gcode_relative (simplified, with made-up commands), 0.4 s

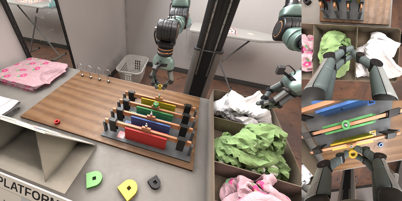R 549 -207 997, 0 0 -100, -17 -99 0, 12, tips 0 -14 145, 12 14 146, -12 15 146. L 587 181 1046, 1 -42 -91, -100 0 -1, 0, tips 0 6 144, 12 -3 146, -12 -3 146. Base. Camera 1125 -103 1397, -74 -18 -64, -29 95 6

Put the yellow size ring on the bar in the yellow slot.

T1 G91 G1 X0.5 Y3.2 Z-17.5 A0.0 B0.0 C0.0 S0.0
